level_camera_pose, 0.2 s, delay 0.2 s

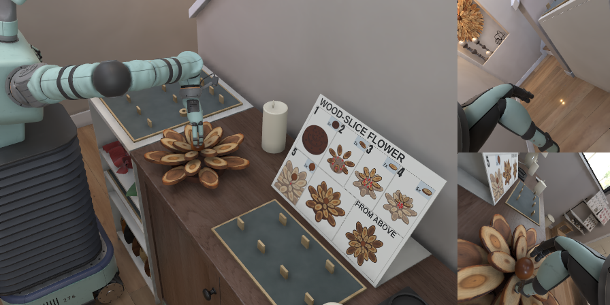R -102 894 1211, -1 100 5, 11 5 -99, 51, tips 13 7 105, 18 70 105, 3 71 106. L -842 1007 1884, 0 100 0, -86 0 -51, 81, tips 13 10 103, 18 -89 104, 3 -90 105. Base. Camera 1816, -1 62 78, 100 1 0
R475723553499600505511505401051t500500500i500500500m500500500 L290752721500600500414500449081t500500500i500500500m500500500 B500500500

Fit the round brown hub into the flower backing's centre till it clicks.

R474723559498599513511513402052t499500500i500502500m500502500 L290752721501600500414500449081
